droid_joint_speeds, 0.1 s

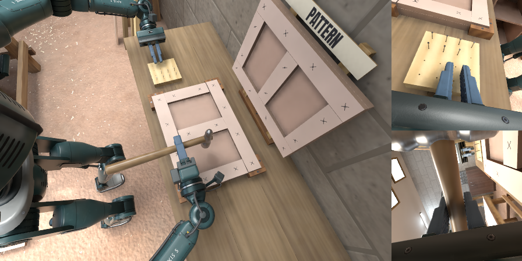R joints 35 45 -46 91 -35 57 -1, 462 -91 130, 3 100 0, 0 0 -100, 23. L joints 67 56 -86 54 -31 83 -108, 505 330 48, -1 -86 -51, -100 1 0, 13. Torso joints 351. Base. Camera 417 -295 646, 19 39 -90, 94 -34 5

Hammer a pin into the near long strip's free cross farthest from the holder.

[0.00, 0.00, 0.00, -0.01, 0.00, 0.01, 0.00, 1.00, 0.00, 0.02, 0.00, 0.06, 0.00, -0.04, 0.02, 0.88, 0.000, 0.000, 0.000, 0.00]
